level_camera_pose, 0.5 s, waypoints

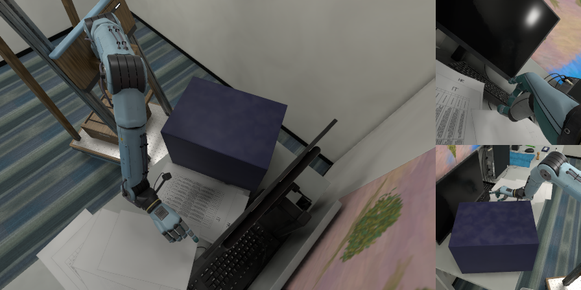R -97 863 104, 48 75 -45, 56 -66 -50, 35, tips 21 25 125, 21 106 124, 5 45 116, -11 44 112, -23 46 102. Camera 946, 2 89 46, 100 -2 0
R476716276548575455556434450035t500500500i500500500m500500500r500500500l500500500

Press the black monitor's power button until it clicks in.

R479716274548575455556434450035t499500499l501500501
